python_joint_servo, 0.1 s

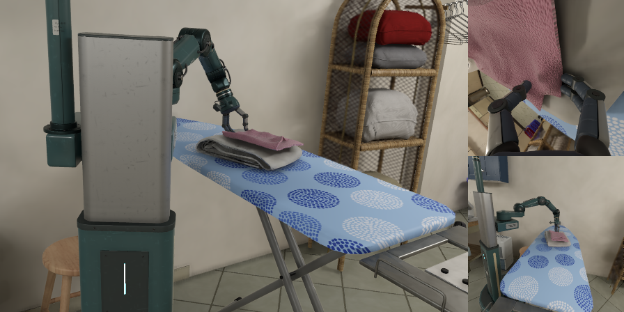R joints 23 0 61 67 -33 62 -61, 519 -310 977, -27 -42 -87, 47 73 -50, 42, tips 0 -29 122, 10 28 123, -10 28 123. Torso joints 787. Camera -1167 -163 1385, 95 -8 -29, -6 -100 6
arm.servo_j([0.397, -0.003, 1.067, 1.170, -0.584, 1.089, -1.069])
arm.gripper.move(0.042)
arm.move_thumb(0.000, -0.029, 0.122)
arm.move_index(0.010, 0.028, 0.123)
arm.move_middle(-0.010, 0.028, 0.123)
torso.move(0.787)

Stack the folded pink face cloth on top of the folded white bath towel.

arm.servo_j([0.400, -0.001, 1.068, 1.172, -0.589, 1.086, -1.069])
